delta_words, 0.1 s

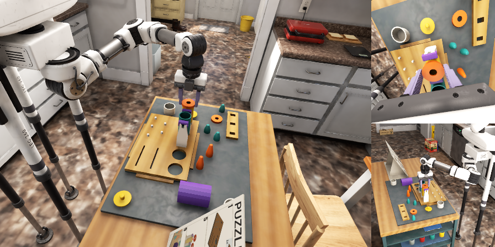R 46 504 707, 0 100 -1, 98 0 -18, 51. Base. Camera 672, 4 66 75, 100 -7 0

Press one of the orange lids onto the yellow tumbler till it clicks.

R down 5 tipaway 0 close 10
